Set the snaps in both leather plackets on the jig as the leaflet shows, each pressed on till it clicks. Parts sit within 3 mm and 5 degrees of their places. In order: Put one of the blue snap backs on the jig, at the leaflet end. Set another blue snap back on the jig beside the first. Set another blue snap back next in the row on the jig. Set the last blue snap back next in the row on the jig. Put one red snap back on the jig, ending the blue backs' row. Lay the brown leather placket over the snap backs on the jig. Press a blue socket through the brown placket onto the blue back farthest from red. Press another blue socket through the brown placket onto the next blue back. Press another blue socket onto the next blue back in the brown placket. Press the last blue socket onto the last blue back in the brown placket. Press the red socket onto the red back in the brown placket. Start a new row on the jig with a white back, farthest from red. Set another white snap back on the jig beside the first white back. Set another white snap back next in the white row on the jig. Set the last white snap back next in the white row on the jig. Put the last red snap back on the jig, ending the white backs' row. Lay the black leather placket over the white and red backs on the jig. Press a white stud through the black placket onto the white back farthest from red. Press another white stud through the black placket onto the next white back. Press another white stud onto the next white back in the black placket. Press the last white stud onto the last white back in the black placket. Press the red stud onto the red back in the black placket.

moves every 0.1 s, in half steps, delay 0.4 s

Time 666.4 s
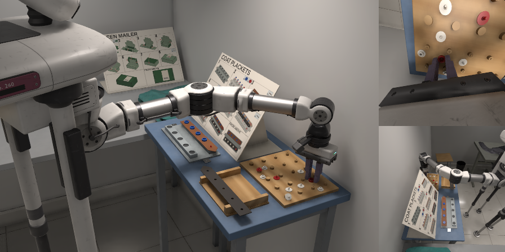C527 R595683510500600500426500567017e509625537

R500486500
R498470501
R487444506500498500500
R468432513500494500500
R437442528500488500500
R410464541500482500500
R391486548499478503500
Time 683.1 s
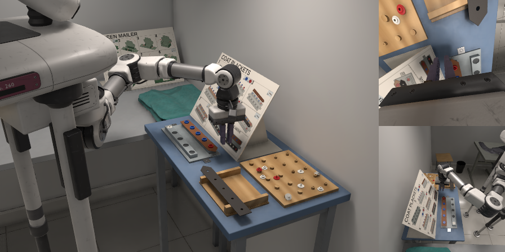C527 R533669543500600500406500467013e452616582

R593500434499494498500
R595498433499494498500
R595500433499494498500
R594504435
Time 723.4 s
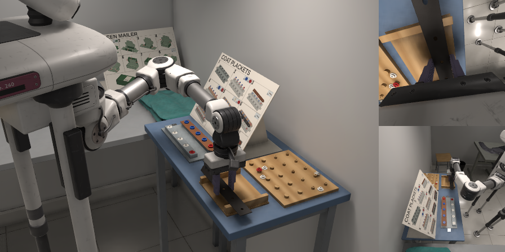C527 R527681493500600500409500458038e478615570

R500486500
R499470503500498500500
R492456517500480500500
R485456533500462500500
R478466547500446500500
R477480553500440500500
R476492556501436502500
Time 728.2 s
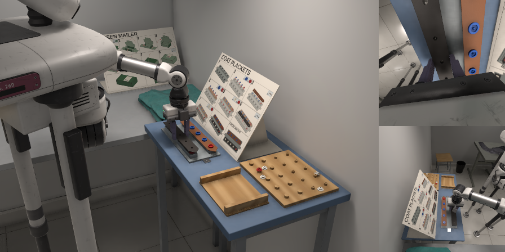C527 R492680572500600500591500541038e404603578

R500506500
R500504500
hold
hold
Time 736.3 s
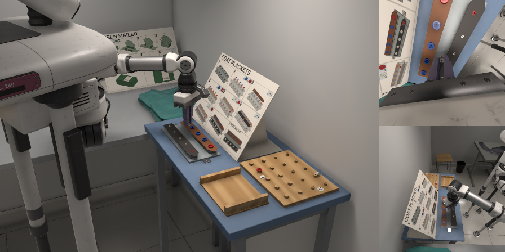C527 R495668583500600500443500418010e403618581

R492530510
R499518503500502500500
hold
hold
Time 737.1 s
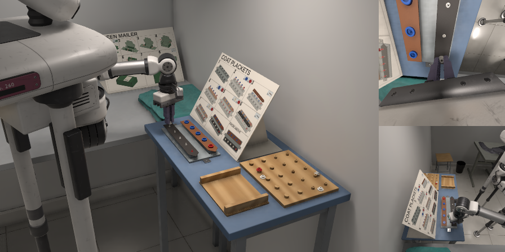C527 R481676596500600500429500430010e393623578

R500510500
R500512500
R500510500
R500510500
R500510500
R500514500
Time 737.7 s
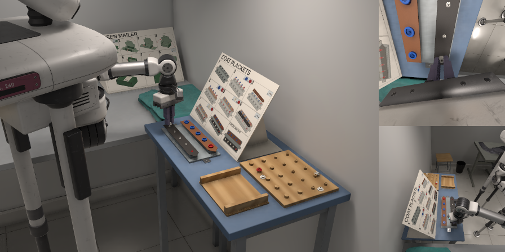C527 R481677596500600500429500430010e393624578

R500520500
R498528501
R498536501
R498540501
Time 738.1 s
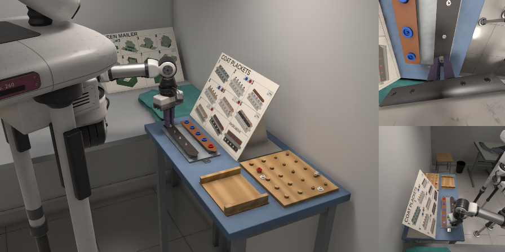C527 R481679596500600500429500430010e393624578

R498542501
R497542499
hold
hold
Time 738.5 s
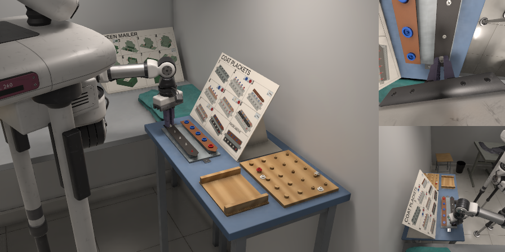C527 R481679596501600501429501430010e392625578

R499522498
R499504498497500502510
R501500497498500501506
hold
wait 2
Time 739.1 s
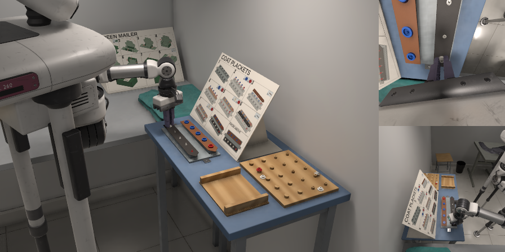C527 R481679596501600500429501430010e392625578

hold
R500500500
hold
hold
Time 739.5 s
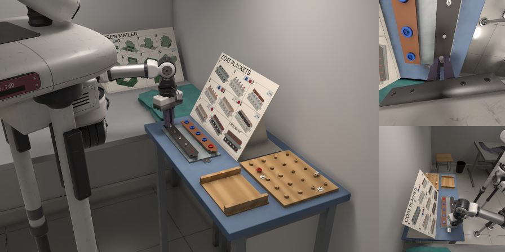C527 R481679596500600500429500430010e392624578

hold
R500488500
R503472498
R515452483e515480505
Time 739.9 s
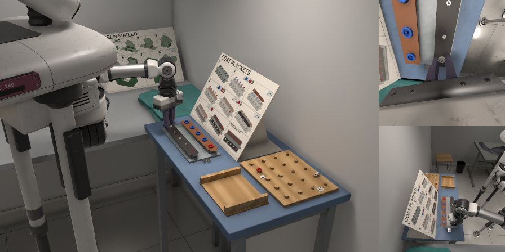C527 R481679596500600500429500430016e392624578

R532446465e530474510
R555458441498502501500e548476517
R570478424e563482521
R580494414500502500500e576488523
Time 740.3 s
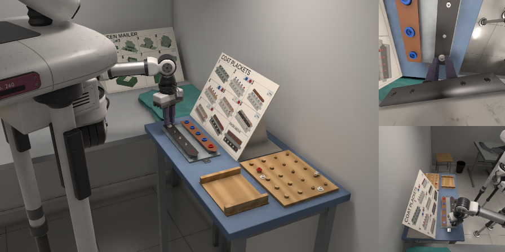C527 R482674595501600500429500430016e393622578

R582498412500502500500e582492521
R582500412500504500500
R583500414
R583502414500504500500
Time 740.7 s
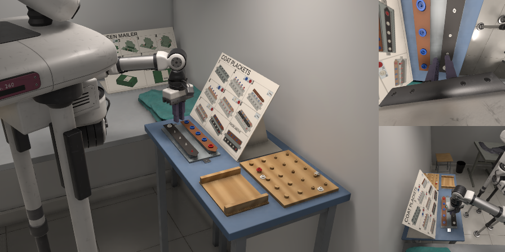C527 R495668581500600500428500430016e405618582

R582500412
R582500412
R583500414499502498500
R583500414
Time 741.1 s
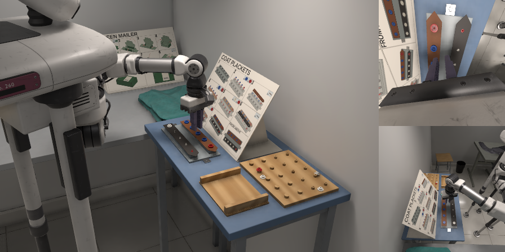C527 R511668564500600500427500432016e424616585

R583500414500504500500
R583500414500504500500
R583500414
R582500412499502498500e602502459
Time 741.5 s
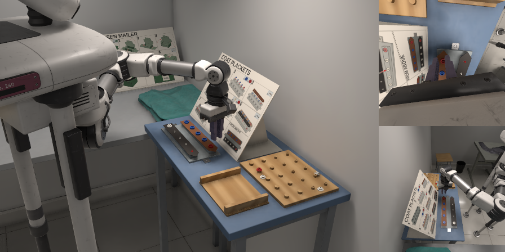C527 R528668547500600500426500433016e445614583

R582502412e602506452
R579516416499504498500
R572530426
R546544454
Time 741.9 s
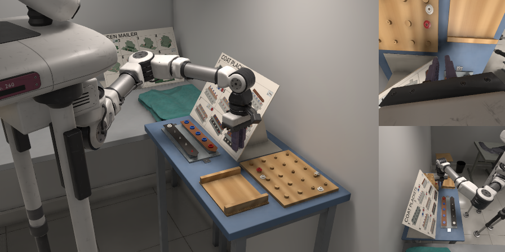C527 R544668529500600500424500435016e467613576

R520548480
R503536498
R500520500
hold
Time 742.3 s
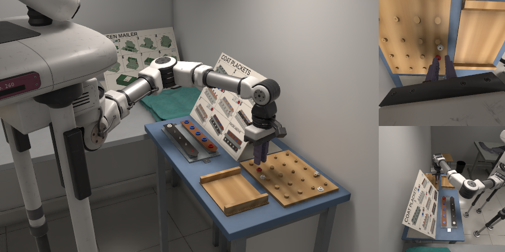C527 R558673515500600500423499436016e484616566

hold
hold
hold
hold
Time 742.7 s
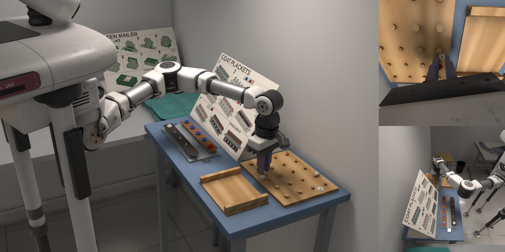C527 R559678514500600500423500436016e484618566

R498512501
R498520501
R498522501
R500514500
R500508500
R502504499
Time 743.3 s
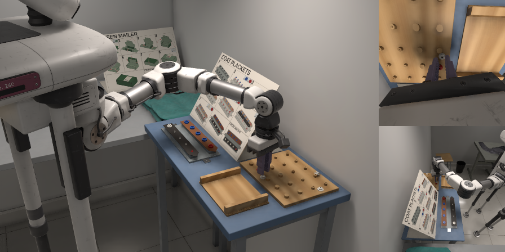C527 R558680514500600500423500436016e484619566

hold
R500502500500500500484
hold
R500500500
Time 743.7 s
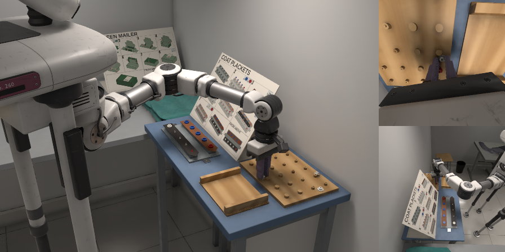C527 R558682514500600500423500436016e484620566

hold
hold
hold
hold
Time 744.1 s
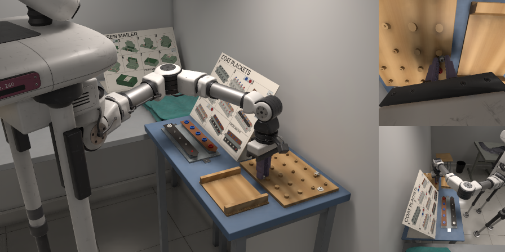C527 R558683514500600500423500436010e484620566

hold
R500488500
R498472501
R489446509
R476432522501502502500
R454440546
R430464566500504500500
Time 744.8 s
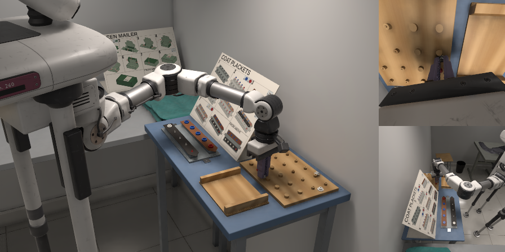C527 R558680514500600500423500436010e484619566

R417486581500504500500
R413496584500504500500
R415500583501504502500
R415502583499504503500e393512537
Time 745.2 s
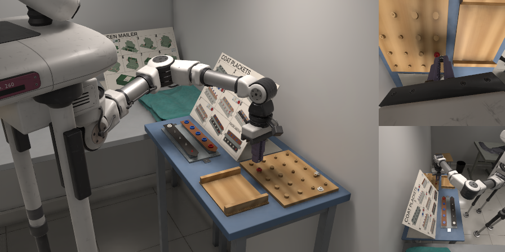C527 R550669522500600500422500437010e474613572

R413502584499506503500e393516530
R413502584
R413500584500504500500
R415500583500504500500
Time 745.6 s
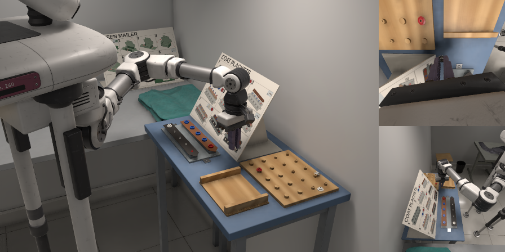C527 R533668539500600500420500440010e453614581

R415500583500506500500
R415500583
R415500583501504502500
R416502584501504502500
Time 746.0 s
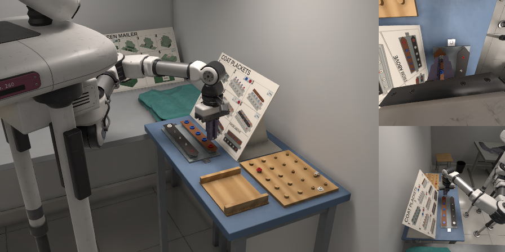C527 R516668556500600499418500442010e430616585

R416506584501504502500
R422514578500504500500
R443526555
R469536529
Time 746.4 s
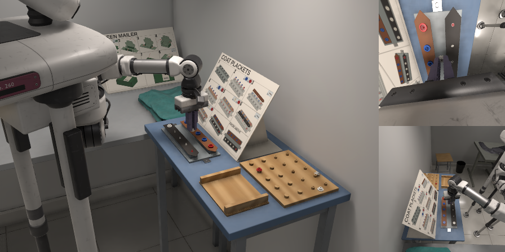C527 R499669572500600499417500445010e409618583

R490530511
R499518503
hold
hold
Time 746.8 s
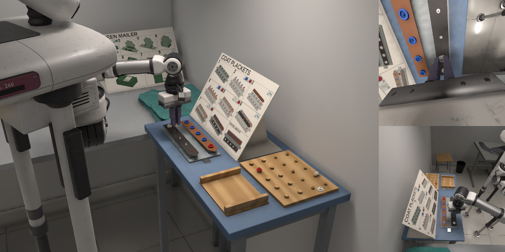C527 R487673584500600499416500446010e397622579

hold
hold
hold
R500506500
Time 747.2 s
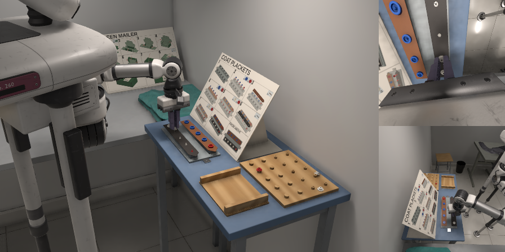C527 R487675584500600499416500446010e396623579

R500512500
R500512500
R500510500
R500508500
R500510500
R500516500
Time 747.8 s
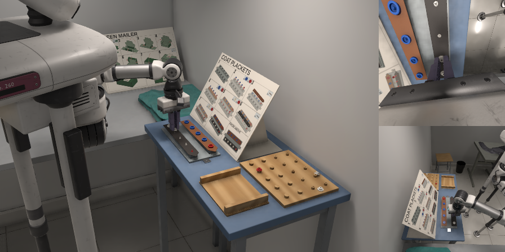C527 R487677584500600499416500446010e396624579

R500522500
R500528500
R498536501
R498540501
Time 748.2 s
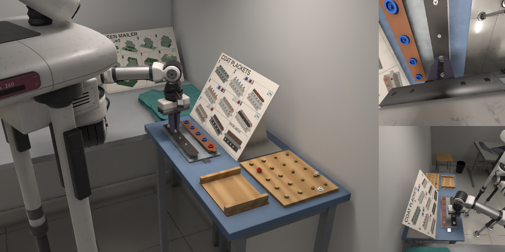C527 R487679585500600499416500446010e396625579

R498542501
hold
hold
hold
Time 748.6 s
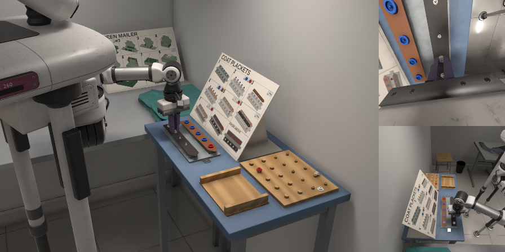C527 R486679585501600500416501446010e396625579

R499520498
R501504497499500503510
R501500497499502503507
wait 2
R500500500
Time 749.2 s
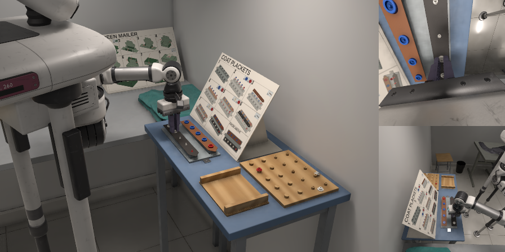C527 R486679585500600500416500446010e396625579

hold
hold
hold
R500486500
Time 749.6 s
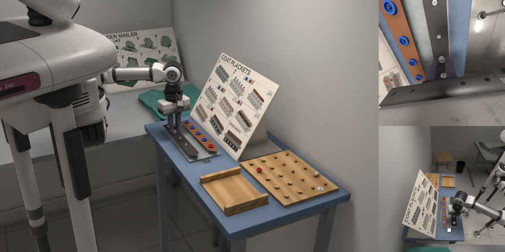C527 R487679584500600500415500447017e397624579

R503472498e506494501
R516454488500498500500
R532448472500496500500
R554456451500496500500
R571476433500494500500
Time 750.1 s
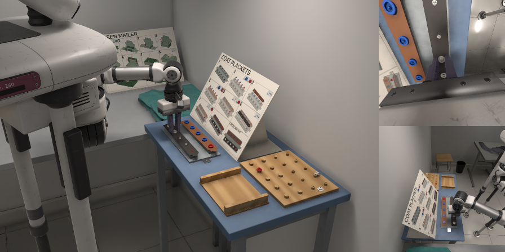C527 R487677584500600500415500447017e397623580

R584492423500492500500
R587498421500492500500
R585500422500494500500
R585500422499494498500
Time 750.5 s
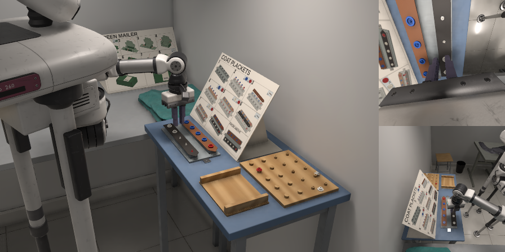C527 R494668578500600500416500445017e407619582

R585502422499492498500
R585500422500492500500
R585500422500492500500e613498487
R587500424499494498500e607498482
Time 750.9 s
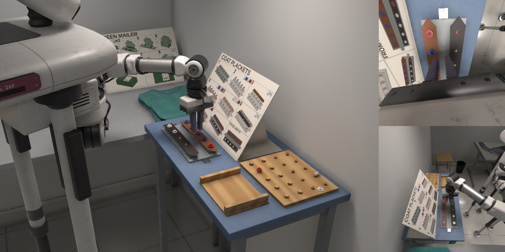C527 R511668562500600500419500441017e427615585

R588500425499494498500e607500475
R590500426499494498500e606494466
R593498429500492500500e606496458
R595500433500492500500
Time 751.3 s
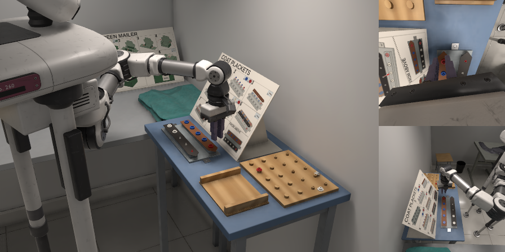C527 R529668546499600500423500437017e449614582

R597500436500492500500
R598500438501494497500
R598498438501494497500
R598498438501492497500
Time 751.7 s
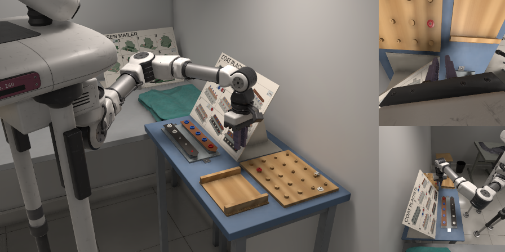C527 R547668532499600500426499433017e471613574

R600498437499492498500
R601498438499494498500
R599500439499494498500
R597504441501492497500
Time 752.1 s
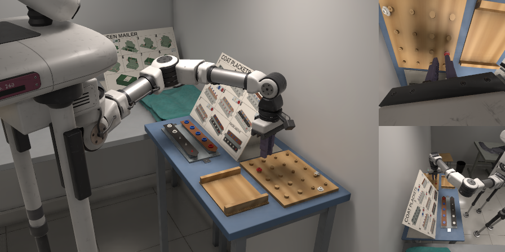C527 R566668519499600500429499430017e489613561

R592522444501494497500
R579542452501494497500
R551556472
R522552490
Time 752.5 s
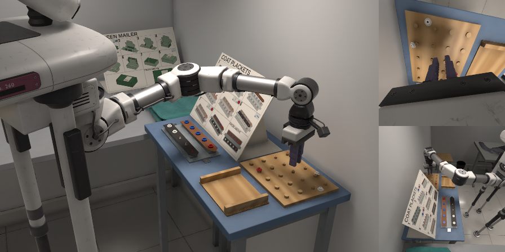C527 R585668506499600499433499426017e505615541

R504538502
R499518503
hold
R500502500
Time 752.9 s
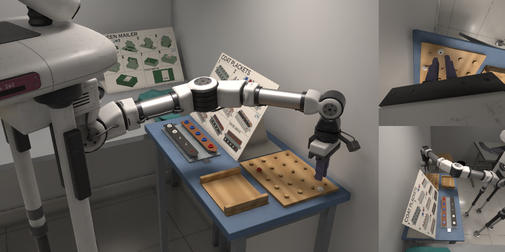C527 R598675498500600500436500424017e513619528

R500502500
hold
hold
hold
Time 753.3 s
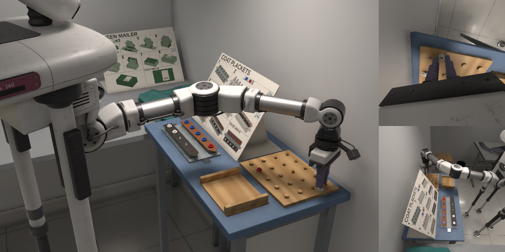C527 R598680498500600500435500424017e513621528

R500508500
R500514500
R500516500
R500510500
R500506500
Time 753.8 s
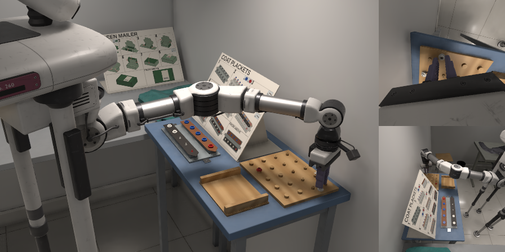C527 R598680498500600500435500424017e513621528

R500504500
hold
R500502500500500500484
hold
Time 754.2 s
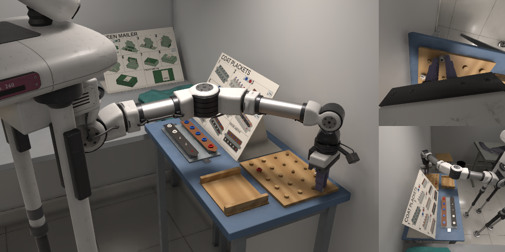C527 R598683498500600500435500424017e513623528

hold
hold
hold
hold
hold
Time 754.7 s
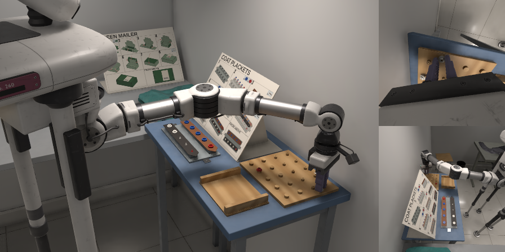C527 R598683498500600500435500424014e513623528

hold
R500488500
R498472501
R492446505
R480432513500502500500
R454436532
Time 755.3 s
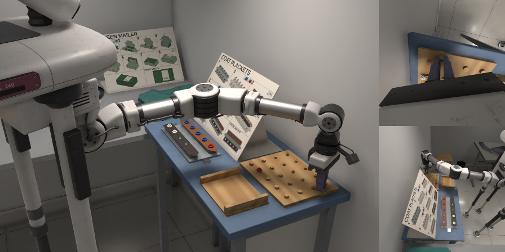C527 R598683498500600500435500424010e513623528

R427456549499504503500
R407480562499506503500
R400494563499506503500
R400502563501506502500
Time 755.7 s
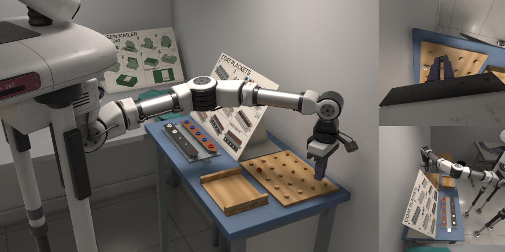C527 R594671501501600500435501424010e510616534

R402502565
R402502565499506503500
R402502565498506501500e412506575
R400502563498506501500
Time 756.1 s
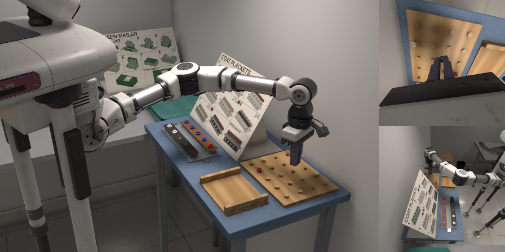C527 R576668513501600500432501427010e495613555

R402502565499506503500
R402502565499506503500
R404502566501506502500
R403502567500506500500
